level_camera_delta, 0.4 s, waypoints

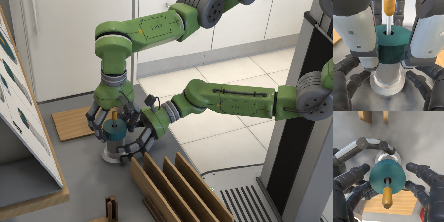R -83 769 874, 0 100 0, -85 0 -53, 60, tips 18 -38 147, 18 37 147, -18 37 147, -18 -37 147. L -79 822 878, -83 30 -47, -49 0 87, 66, tips 18 41 146, 18 -41 147, -18 -41 147, -18 41 147. Camera 865, 4 63 78, 100 -6 0

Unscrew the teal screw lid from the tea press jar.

R500500500500500500491t500507500i500493500m500493500r500507500 L500500500500500500491t500493500i500507500m500507500r500493500
